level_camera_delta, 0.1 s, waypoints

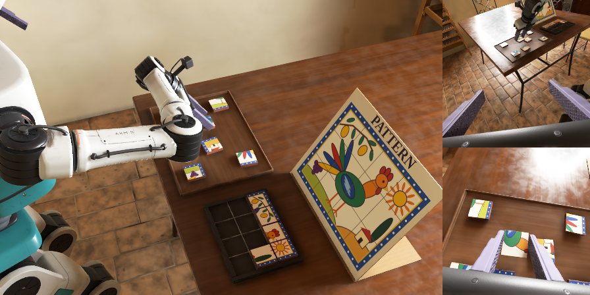R -43 1006 1082, 53 83 20, 34 0 -94, 49. L -597 829 1229, 82 55 -14, -18 2 -98, 128. Camera 1066, 0 72 69, 100 0 0

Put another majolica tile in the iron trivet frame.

R518482450500477500491 L501500499500500500500
